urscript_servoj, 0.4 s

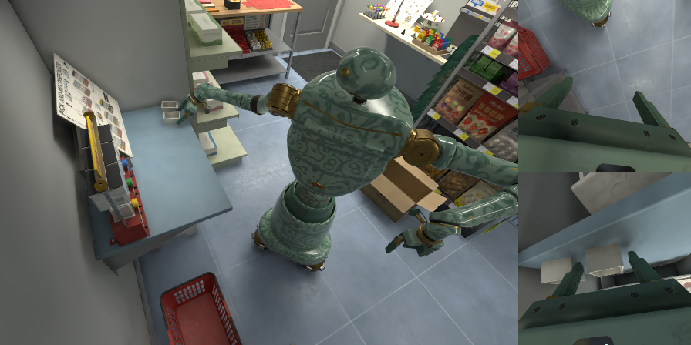R joints -34 24 85 73 88 -61 -19, 7 -802 792, 42 -57 -70, 80 59 0, 82. L joints 26 96 -38 142 101 -85 96, 294 357 864, 0 -1 -100, -34 94 -1, 110. Torso joints 268. Base. Camera 865 -56 1680, -61 -18 -77, -40 91 10
servoj([-0.5954, 0.4197, 1.4766, 1.2819, 1.5316, -1.0716, -0.3337]) # right
rq_move(65) # right
servoj([0.4565, 1.6807, -0.6547, 2.4824, 1.7643, -1.4845, 1.6787]) # left
rq_move(0) # left
set_torso([0.268])
set_base([0.000, 0.000, 0.0000])

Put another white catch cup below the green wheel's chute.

servoj([-0.5954, 0.4204, 1.4709, 1.2797, 1.5222, -1.0688, -0.3314]) # right
rq_move(157) # right
set_base([0.000, 0.000, 0.0001])
